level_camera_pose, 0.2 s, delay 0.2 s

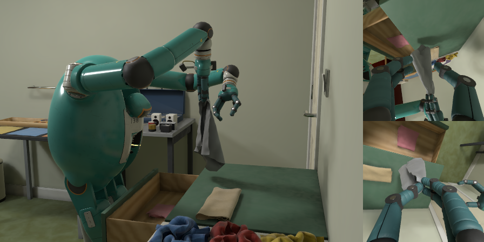R 80 169 1446, 4 97 24, -4 -24 97, 0, tips 0 -9 146, 12 3 148, -12 4 146. L 181 264 1641, -17 69 -70, 81 -30 -50, 43, tips 0 31 145, 12 -29 147, -12 -29 146. Base. Camera 1299, 0 17 98, 100 1 0
R520542611504597524496476597000t500500500i500500500m500500500 L545566660483569430581470450043t500500500i500500500m500500500 B500500500

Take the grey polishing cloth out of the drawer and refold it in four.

R520542612500598518467483593000t500514493i500487494m500491496 L546570660479568430583474450043
